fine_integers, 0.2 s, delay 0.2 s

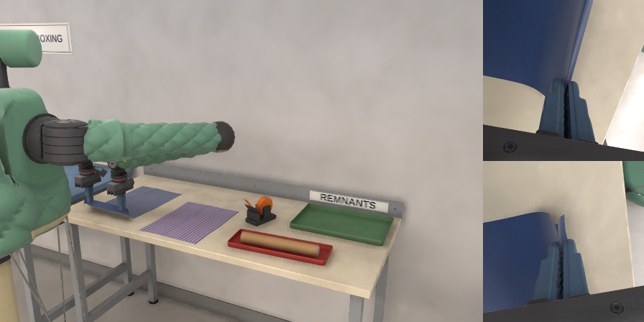R 525 3 60, 0 0 -100, -100 2 0, 3. L 527 199 60, 0 -1 -100, -100 2 0, 3. Base. Camera -807 -1330 799, 84 47 -28, 48 -88 -1
52486,337,6044,22039,-22382,32,256,52682,19860,6039,21971,-22362,30,260,0,0,0

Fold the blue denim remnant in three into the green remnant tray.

58235,303,12688,22020,-22385,49,515,58520,19681,12754,21963,-22362,10,542,-5,16,2
